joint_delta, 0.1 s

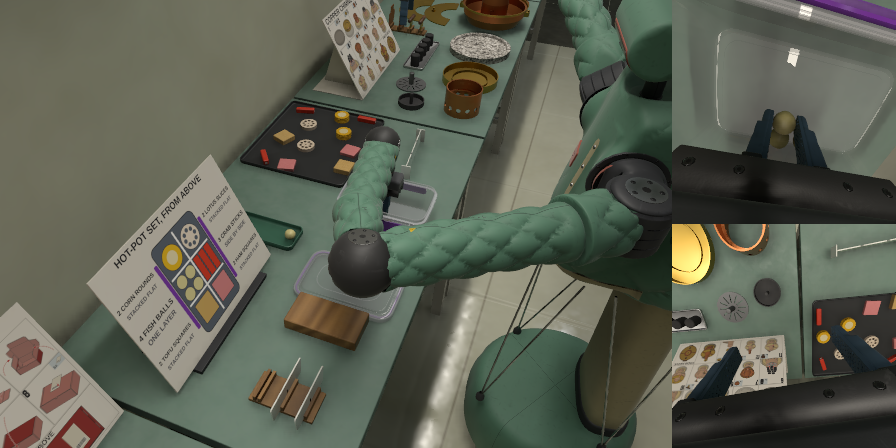R joints 143 73 -126 106 -72 101 -150, 653 -543 1157, 0 0 -100, 0 100 0, 110. L joints 94 34 -102 122 -92 80 -10, 606 26 853, 0 0 -100, -99 12 0, 26. Torso joints 579. Base. Camera 408 1195 1863, 19 -72 -67, -97 -26 0

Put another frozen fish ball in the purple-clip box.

R496502501503497497501500 L488500497499485495501497 T505 B500500500
